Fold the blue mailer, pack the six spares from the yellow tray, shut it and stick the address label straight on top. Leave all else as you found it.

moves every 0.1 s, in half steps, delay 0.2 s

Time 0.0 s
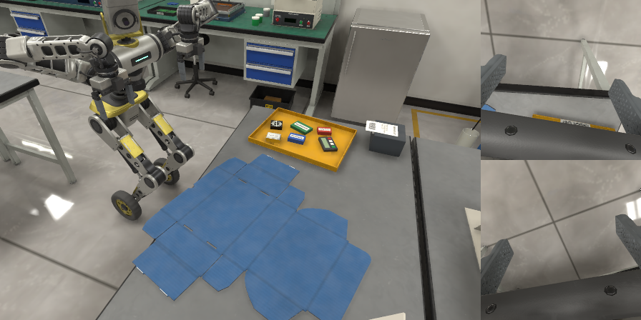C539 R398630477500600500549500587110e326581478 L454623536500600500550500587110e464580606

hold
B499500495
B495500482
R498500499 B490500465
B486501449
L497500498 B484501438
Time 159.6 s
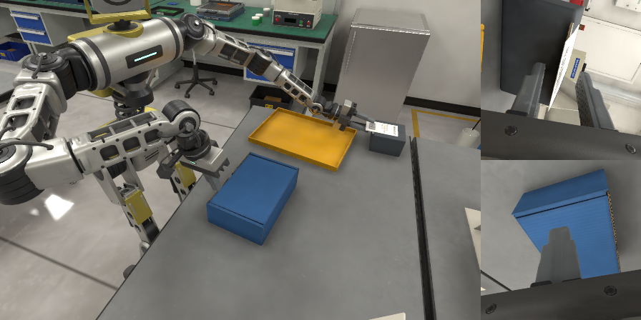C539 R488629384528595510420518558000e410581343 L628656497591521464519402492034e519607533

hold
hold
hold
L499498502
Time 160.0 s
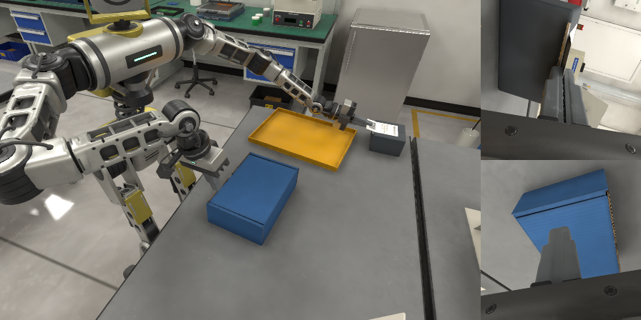C539 R488629384528595510420518558000e410581343 L628656497591520464519402493000e519607533

L496486502
L490468505
L481450507
L477440509
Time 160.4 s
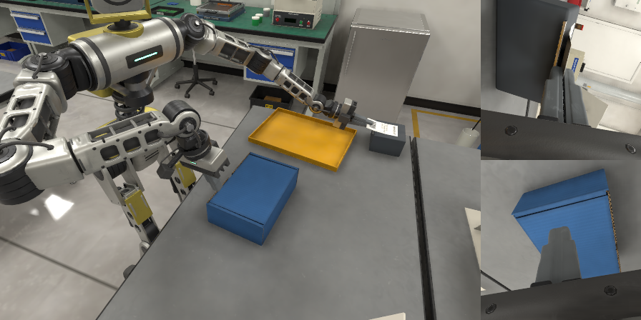C539 R488629384528595510420518558000e410581343 L628654497591521464519402493000e518607534

L470436510
L455446496500502500500
L435470464500506500500
L419492437500508500500
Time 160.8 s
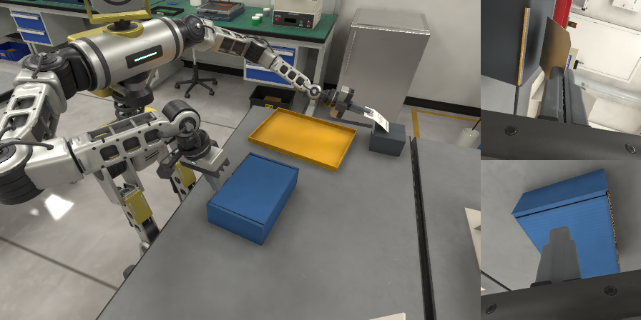C539 R488629384528595510420518558000e410581343 L622641499591521464519402493000e514601546

L414498430500510500500
L414496430500510500500
L414494430500510500500
L413494428500510500500
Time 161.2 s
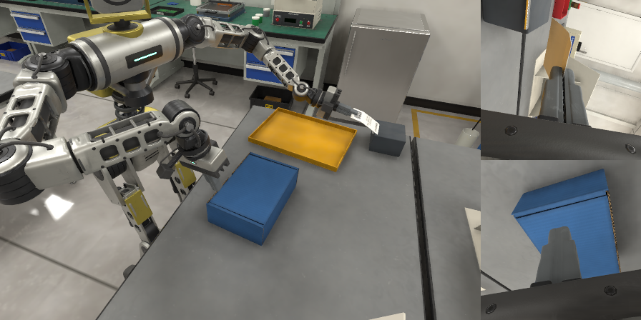C539 R488629384528595510420518558000e410581343 L605639487589521459519402491000e511593553

L413494428500510500500
L414496430500510500500
L414496430498510499500e505512489
L414494430498510499500
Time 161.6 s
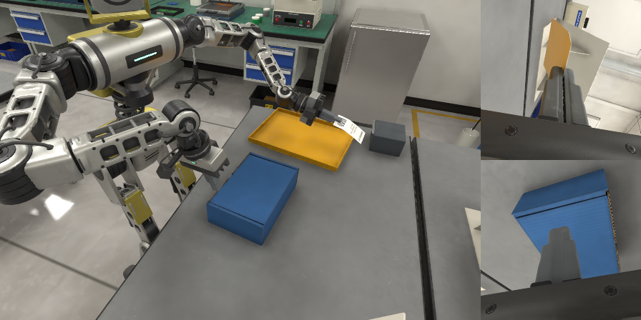C539 R488629384528595510420518558000e410581343 L586637472586521453518402490000e510592555

L414492430500508500500
L412496430500508500500
L411496432500510500500
L411496435500510500500
